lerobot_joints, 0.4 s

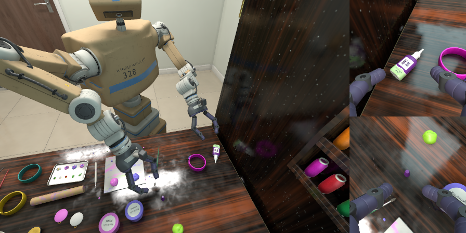R joints -29 133 14 120 -29 -13 -125, 481 -394 833, 58 1 -82, 1 -100 0, 37, tips 0 -28 146, 0 26 146. L joints 54 -4 -56 84 -16 -66 145, 559 -89 825, 75 -38 -55, -46 -89 0, 57, tips 0 37 146, 0 -37 147. Torso joints 344. Camera 667 -556 1349, -38 62 -68, 85 53 1
{"right_j1.pos": -29.3, "right_j2.pos": 132.8, "right_j3.pos": 13.7, "right_j4.pos": 120.4, "right_j5.pos": -28.5, "right_j6.pos": -12.7, "right_j7.pos": -125.2, "right_grip.pos": 30, "right_thumb_x.pos": 0.0, "right_thumb_y.pos": -27.6, "right_thumb_z.pos": 146.3, "right_index_x.pos": 0.0, "right_index_y.pos": 26.4, "right_index_z.pos": 146.1, "left_j1.pos": 54.1, "left_j2.pos": -4.4, "left_j3.pos": -56.0, "left_j4.pos": 84.4, "left_j5.pos": -15.7, "left_j6.pos": -66.1, "left_j7.pos": 144.6, "left_grip.pos": 46, "left_thumb_x.pos": 0.0, "left_thumb_y.pos": 37.3, "left_thumb_z.pos": 146.3, "left_index_x.pos": 0.0, "left_index_y.pos": -36.7, "left_index_z.pos": 146.9, "t1.pos": 343.6}

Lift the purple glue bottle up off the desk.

{"right_j1.pos": -27.5, "right_j2.pos": 132.8, "right_j3.pos": 13.3, "right_j4.pos": 120.9, "right_j5.pos": -29.1, "right_j6.pos": -12.1, "right_j7.pos": -124.9, "right_grip.pos": 30, "right_thumb_x.pos": 0.0, "right_thumb_y.pos": -27.5, "right_thumb_z.pos": 145.6, "right_index_x.pos": 0.0, "right_index_y.pos": 26.8, "right_index_z.pos": 146.2, "left_j1.pos": 54.4, "left_j2.pos": -4.7, "left_j3.pos": -55.0, "left_j4.pos": 85.2, "left_j5.pos": -16.8, "left_j6.pos": -67.2, "left_j7.pos": 144.6, "left_grip.pos": 46, "left_thumb_x.pos": 0.0, "left_thumb_y.pos": 37.2, "left_thumb_z.pos": 146.5, "left_index_x.pos": 0.0, "left_index_y.pos": -37.1, "left_index_z.pos": 147.0, "t1.pos": 332.7}
